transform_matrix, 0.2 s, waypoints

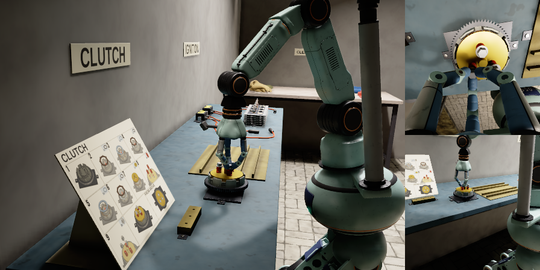R 328 208 97, -1 -1 -100, -67 -74 1, 8, tips 0 -12 146, 10 7 146, -10 6 146. Base. Camera 260 1390 476, 13 -96 -24, -99 -14 3
matrix: 0.740 -0.672 -0.007 0.328 -0.672 -0.740 -0.006 0.208 -0.001 0.009 -1.000 0.097; gripper: 0.008; thumb: 0.000 -0.012 0.146; index: 0.010 0.007 0.146; middle: -0.010 0.006 0.146
base: 0.000 0.000 0.000

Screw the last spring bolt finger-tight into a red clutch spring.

matrix: 0.865 -0.501 -0.006 0.328 -0.501 -0.865 -0.007 0.208 -0.002 0.009 -1.000 0.096; gripper: 0.010; thumb: 0.000 -0.014 0.146; index: 0.013 0.007 0.146; middle: -0.012 0.007 0.146
